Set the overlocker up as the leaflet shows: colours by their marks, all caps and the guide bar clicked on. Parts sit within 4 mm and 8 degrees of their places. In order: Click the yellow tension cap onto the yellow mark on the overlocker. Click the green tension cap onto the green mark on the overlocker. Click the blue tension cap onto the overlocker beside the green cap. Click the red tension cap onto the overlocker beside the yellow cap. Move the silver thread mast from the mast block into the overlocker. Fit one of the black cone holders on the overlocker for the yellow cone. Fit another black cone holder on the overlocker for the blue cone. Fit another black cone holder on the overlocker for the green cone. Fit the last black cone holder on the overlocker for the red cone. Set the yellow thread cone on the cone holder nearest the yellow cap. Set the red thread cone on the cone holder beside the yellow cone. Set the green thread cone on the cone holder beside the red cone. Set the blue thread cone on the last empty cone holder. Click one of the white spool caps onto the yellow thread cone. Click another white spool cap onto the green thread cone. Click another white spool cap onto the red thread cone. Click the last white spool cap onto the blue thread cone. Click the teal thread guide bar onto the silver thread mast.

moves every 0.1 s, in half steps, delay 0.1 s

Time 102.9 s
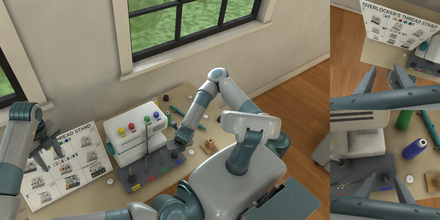C546 R524779440489595529594500533059e577690487 L405703369500600500552500586058e412664289

R507378536e551396509
R518396553496502498500
R539424575494504499500
R560448592493504497503
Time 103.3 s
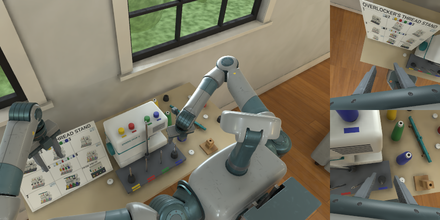C546 R525763446490595528595500533059e583678488 L405703369500600500552500586058e412664289

R583472601493504497500
R595488605493504497500
R603502603493504497500e669510502
R608512599493506497500e668514493
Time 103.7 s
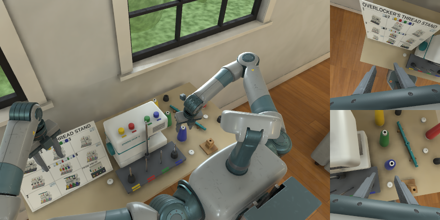C546 R537759461492597524595500531062e607674491 L405703369500600500552500586058e412664289

R609518598494506499500e661522483
R611522597494506499503e656524475
R613528596494504499500e646526467
R613530593494504499500
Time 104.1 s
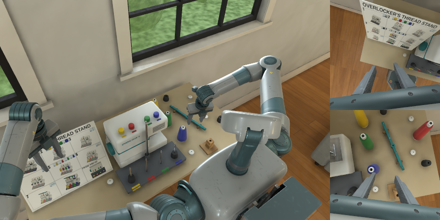C546 R553762477494598521596500528065e634676489 L405703369500600500552500586058e412664289

R614534590496504498500
R613540589496504498500
R611546585496504498500
R610552584
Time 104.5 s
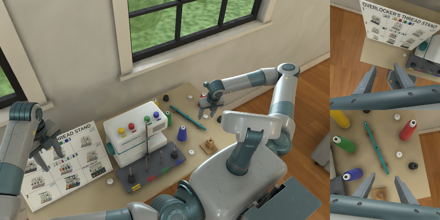C546 R571767492495598518597500526065e655681483 L405703369500600500552500586058e412664289

R610558581e577526457
R609562579
R606560574
R600554569
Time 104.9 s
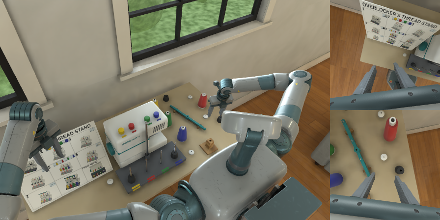C546 R588777505495599516597500525065e669686475 L405703369500600500552500586058e412664289

R581542555
R558528538
R534516523
R517506511
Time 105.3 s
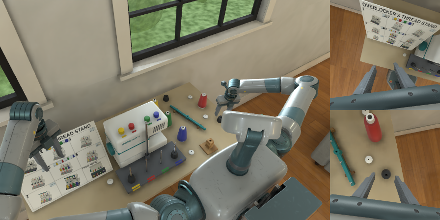C546 R600784513495598517597500525065e677689470 L405703369500600500552500586058e412664289

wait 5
R501498497
hold
hold
R498514497
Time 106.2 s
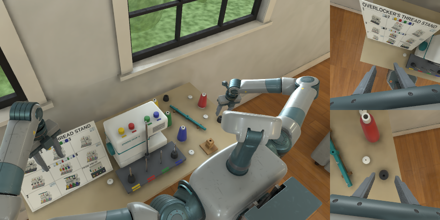C546 R601784514496598517597500525065e678690470 L405703369500600500552500586058e412664289

R496532498
R496558498
R498574497
R499572498e476512518
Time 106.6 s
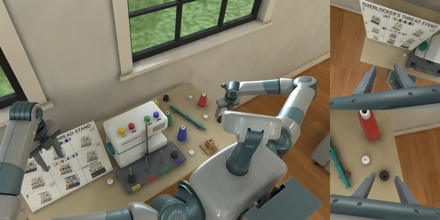C546 R601790514496598517597500525065e676691471 L405703369500600500552500586058e412664289

R501558497
R502534499
R501516497
hold
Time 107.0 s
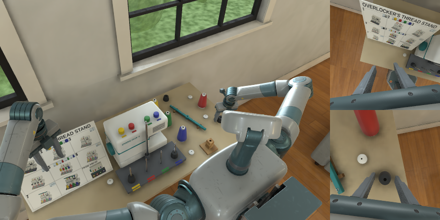C546 R600799514496598517597500525065e673693473 L405703369500600500552500586058e412664289

R501500497500500500460
R502498499500500500460
R502498499500500500460
R502498499500500500490
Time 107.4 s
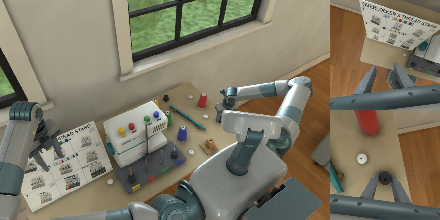C546 R600799514496598517597500525040e673693473 L405703369500600500552500586058e412664289

R500496500500500500490
R499486498500500500490
R498472497
R487448487
R474428474500498500500
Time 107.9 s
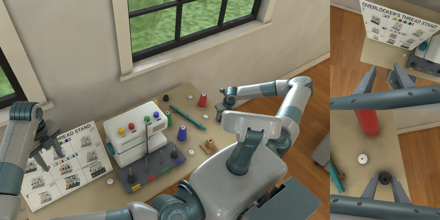C546 R600796514496598517597500525040e674692472 L405703369500600500552500586058e412664289

R452414455500496500500
R432408439500494500500
R415414424500492500500
R406420418500490500500e444472534
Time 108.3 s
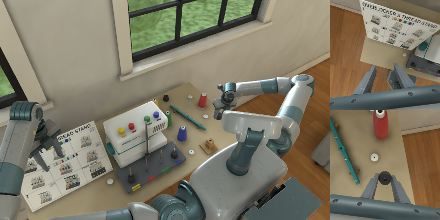C546 R590782506495598517596500527040e672689474 L405703369500600500552500586058e412664289

R402428411499488498500e432466542
R400432410500488500500e419468544
R398438406498488501500e410466545
R397442405498488501500
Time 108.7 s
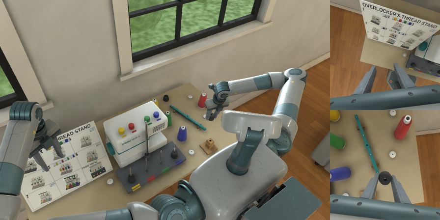C546 R575772492494598517594500533040e661684480 L405703369500600500552500586058e412664289

R399444404498488501500
R398448402500486500500
R398450399500486500500e370464539
R398454399500486500500e362458533
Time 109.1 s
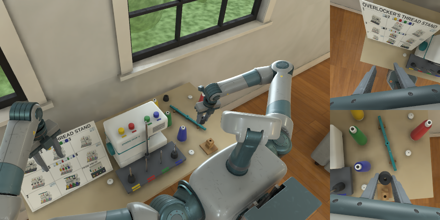C546 R558763477493598517592499540040e643678487 L405703369500600500552500586058e412664289

R397456397498486501500
R397462397498486501500
R397464397498488501500
R396468399498488501500e337468499
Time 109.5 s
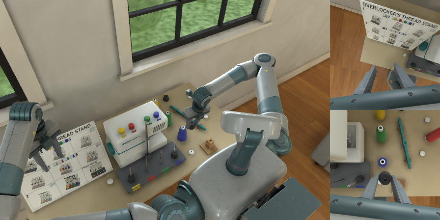C546 R544758463492598516589499546040e626673490 L405703369500600500552500586058e412664289

R395472397498488501500
R393476395498488501500
R393482395498488501500
R395490394500488500500e337488463
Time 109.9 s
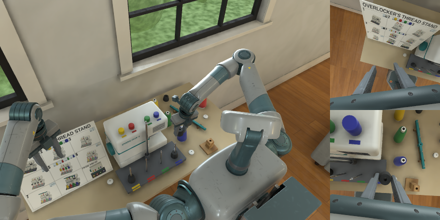C546 R524753445492598515585499552040e593668488 L405703369500600500552500586058e412664289

R398498399500490500500e348492458
R407504405499490503500
R426506424499494503500
R448508446
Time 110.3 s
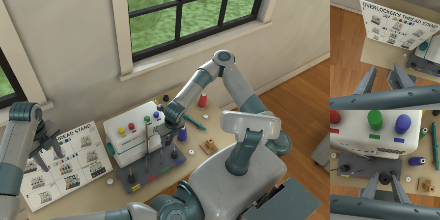C546 R509753430491598515583499556040e571667482 L405703369500600500552500586058e412664289

R472506468
hold
hold
R501498497
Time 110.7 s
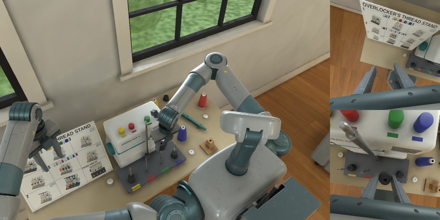C546 R505754426490598514583500556040e565668479 L405703369500600500552500586058e412664289

hold
hold
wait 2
R506498501
hold
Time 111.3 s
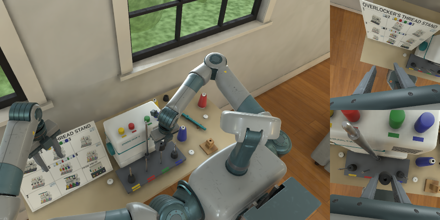C546 R505754426490598514582500557040e565668479 L405703369500600500552500586058e412664289

hold
hold
hold
R504514499
R504528499
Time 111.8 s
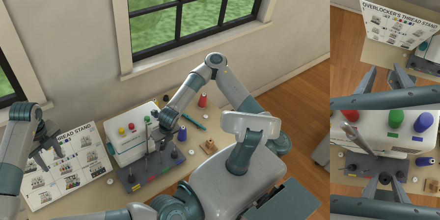C546 R505754426490598514582500557040e566668479 L405703369500600500552500586058e412664289

R504542499
R502544499
R502542499
R503538498
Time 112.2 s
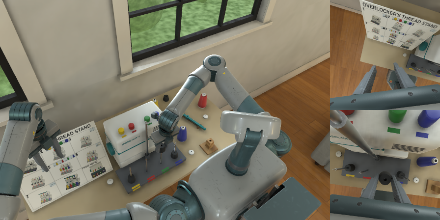C546 R505760426490598514582500557040e565672480 L405703369500600500552500586058e412664289

R504526499
hold
R503504501
hold
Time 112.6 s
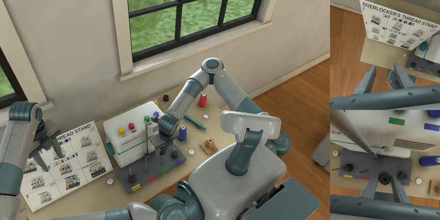C546 R506765426490598514582500557040e564676480 L405703369500600500552500586058e412664289

hold
R502510499
R503526501
R503556501
R503582501e486558497
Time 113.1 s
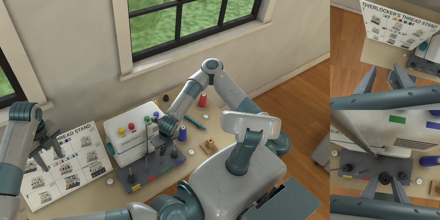C546 R505767426490598514582500557040e563679480 L405703369500600500552500586058e412664289

R503602501
R503608501
R504594499
R504574499
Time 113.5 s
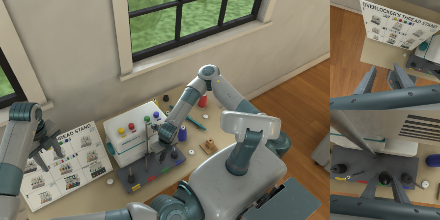C546 R505781426490599514582500557040e562687480 L405703369500600500552500586058e412664289

R504552499
R504536499
R503520501
R503510501500500500518
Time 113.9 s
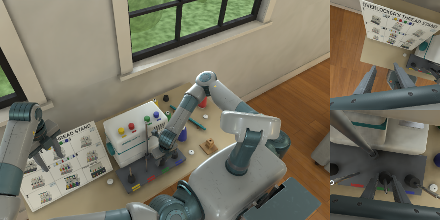C546 R505791426490598514582500557040e561696479 L405703369500600500552500586058e412664289

hold
hold
hold
R502494499
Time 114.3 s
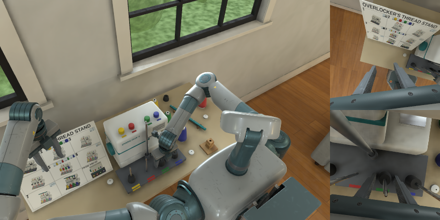C546 R506792426490598514582500557058e561696479 L405703369500600500552500586058e412664289

R502484499
R502466499
R503436501
R503404501
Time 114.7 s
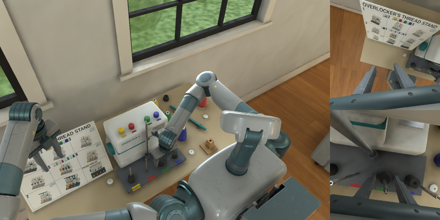C546 R506790426490598514582500557058e561695480 L405703369500600500552500586058e412664289

R505378504e511404502
R506362506e518394502
R509354511503502501500
R513352516504504502500
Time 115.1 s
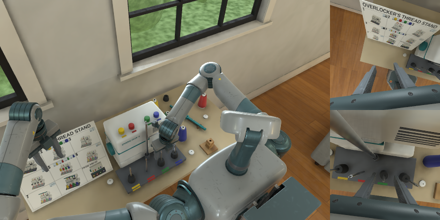C546 R506771427490598515582500557058e563682480 L405703369500600500552500586058e412664289

R516354525505504504500
R522356533507504503500
R524362549507504503500
R529370562507504503500e585414506
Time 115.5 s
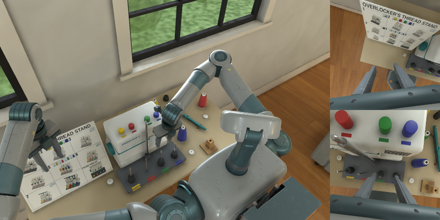C546 R508748431488598518584500555058e570665481 L405703369500600500552500586058e412664289

R533386584507506503500
R536406603508506505503
R537432622508506505500
R534454636508506505500
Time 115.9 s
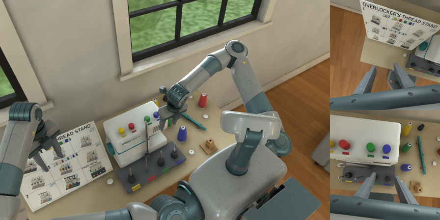C546 R513731445487597521585500552061e585654482 L405703369500600500552500586058e412664289

R529476643508506505500
R527492647508506505500e591524519
R524506647508506505500e578530516
R522516648509506503503e569534515
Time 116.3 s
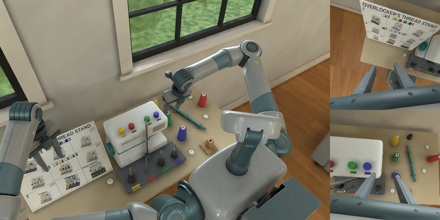C546 R517727467485596525587500550061e602655486 L405703369500600500552500586058e412664289

R519526646509506503500e555542514
R516534645510506505500e546544513
R512542643510506505500e536546512
R509550642510506505500e527548511
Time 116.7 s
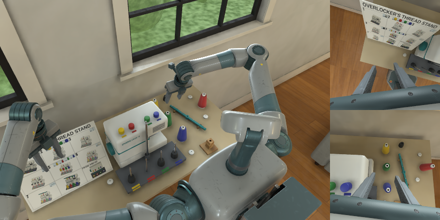C546 R519731490484594529588500547064e612661488 L405703369500600500552500586058e412664289

R503560636509506503500e512550511
R500570631508506505500e505554511
R493580624508506505500e490558511
R489588619508504505500e480560510
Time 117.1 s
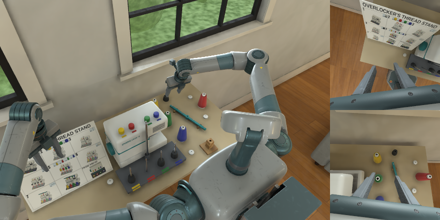C546 R519741511484593533590500544064e615668490 L405703369500600500552500586058e412664289

R485594612509504503500
R483598609508504505500
R482600607
R480600609504502502500
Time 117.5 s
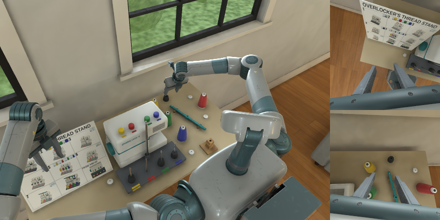C546 R517758532483591537591500542064e611680492 L405703369500600500552500586058e412664289

R479598607
R479598607
R481594603
R483586595
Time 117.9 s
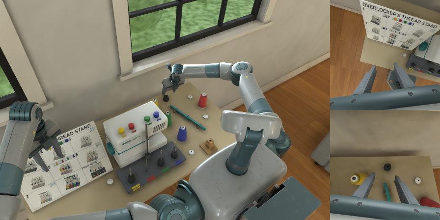C546 R514773549483591538591499541064e602691492 L405703369500600500552500586058e412664289

R486568574
R489548553
R494526530
R497512514
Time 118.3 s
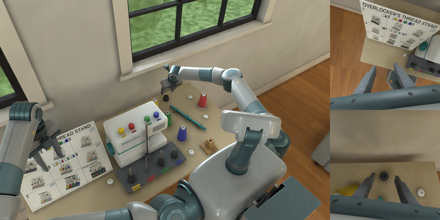C546 R512782559483591538591500541064e595697491 L405703369500600500552500586058e412664288

hold
hold
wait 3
R501498497
hold
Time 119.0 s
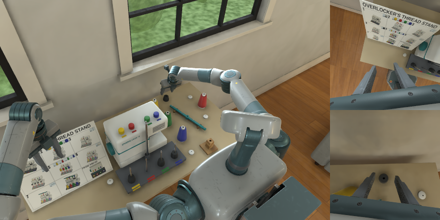C546 R511783560483591538591500541064e593699490 L405703369500600500552500586058e412664288

R501498497
hold
hold
R502514499
R502532499
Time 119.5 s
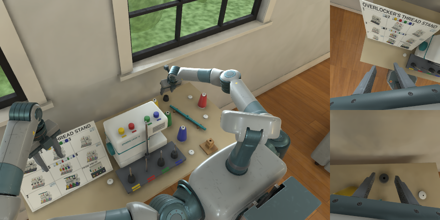C546 R511784560483591538591500541064e593699490 L405703369500600500552500586058e412664288

R503558498
R503574498
R503572498
R502558499
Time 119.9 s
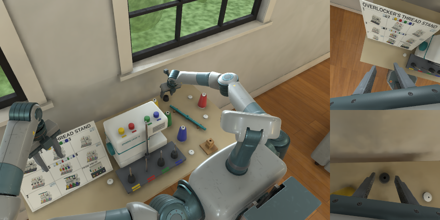C546 R511792560483591538591500541064e591703489 L405703369500600500552500586058e412664288

R502534499
hold
R503504498
R503500498501500502460
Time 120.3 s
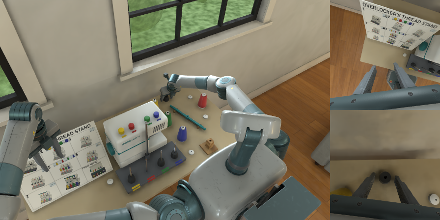C546 R511798560483591538591500541064e589708488 L405703369500600500552500586058e412664288

R502498499501500502460
R502498499500500500460
R502498499500500500490
R503496498500500500490
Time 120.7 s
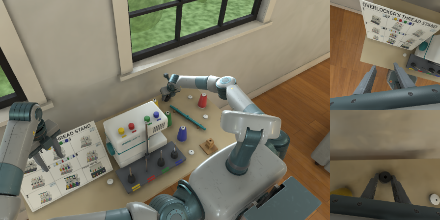C546 R511799560483591539591500541040e589708488 L405703369500600500552500586058e412664288

R503486498500500500490
R504472495
R505448485
R506428470
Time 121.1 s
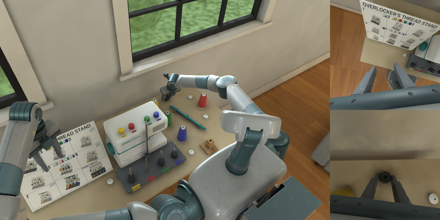C546 R511795559483591539591500541040e591706489 L405703369500600500552500586058e412664288

R511408443
R515396424
R517392405498498501500e564420513
R518394395
